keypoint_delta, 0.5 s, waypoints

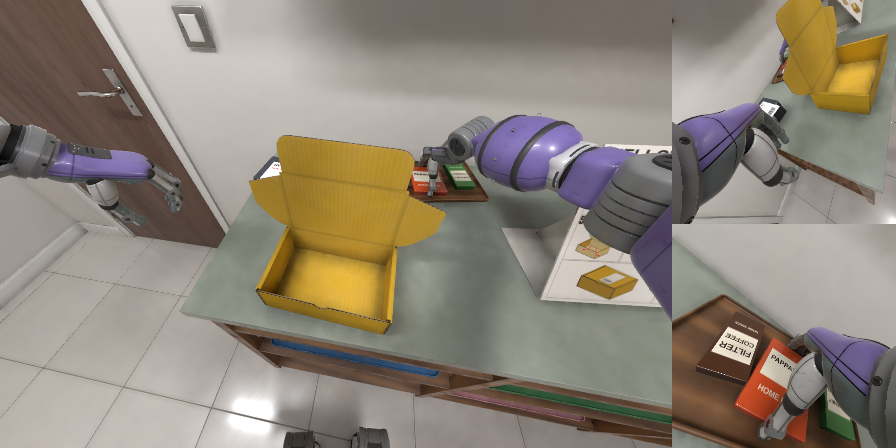R 275 440 546, 0 100 0, 6 0 100, 96, tips 15 -18 120, 21 112 120, 4 112 122, -13 112 119. L -320 293 273, 0 100 0, -76 0 -64, 39, tips 15 -20 124, 21 -74 125, 4 -74 125, -13 -75 122. Base. Head 0 50. Camera 1316, 0 77 64, 100 0 0

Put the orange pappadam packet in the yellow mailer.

R512440472511499500491500500t499521505i500486504m500491502r500496502 L500500501496500496503500502t500500500m500501500r500500500 B500500500
